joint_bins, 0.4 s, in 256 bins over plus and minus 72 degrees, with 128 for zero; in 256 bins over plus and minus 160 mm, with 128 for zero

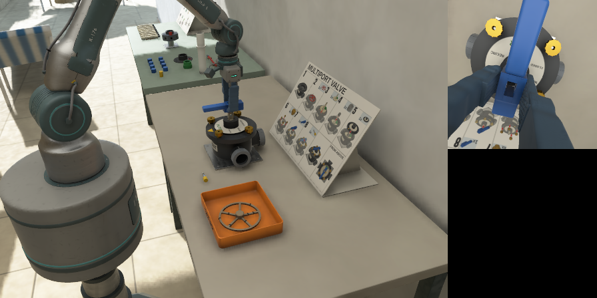R joints -26 29 105 0 46 19, 503 234 184, -1 0 -100, -12 99 0, 29. Torso joints 259. Base. Camera 311 -936 749, 12 84 -53, 98 -17 -5

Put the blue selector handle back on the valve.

128 128 129 128 126 129 1 128 128 128 128
